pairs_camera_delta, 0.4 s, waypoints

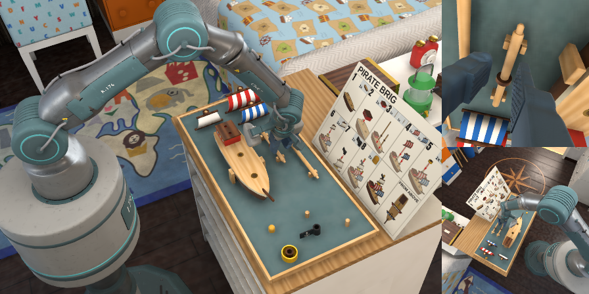R 166 2 1488, -4 43 90, -91 35 -21, 27. Base. Camera 1152, -10 -69 -72

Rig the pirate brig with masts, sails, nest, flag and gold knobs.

position x=+1 y=+13 z=+30 rotation rx=+0.2 ry=+0.1 rz=+0.2 | base forward=+0 left=+0 turn_left=+0.0
